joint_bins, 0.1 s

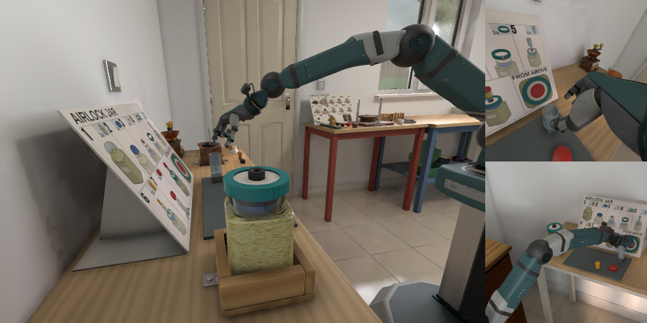R joints 22 42 67 24 46, 782 -260 126, 45 29 -85, 54 -84 0, 34, tips 15 13 125, 15 80 125, 6 44 74. Torso joints 471. Camera 827 453 267, -15 -95 -28, -99 17 -4

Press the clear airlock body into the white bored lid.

128 128 128 128 128 90 128 128 128 128 128 128 128 128 128 128
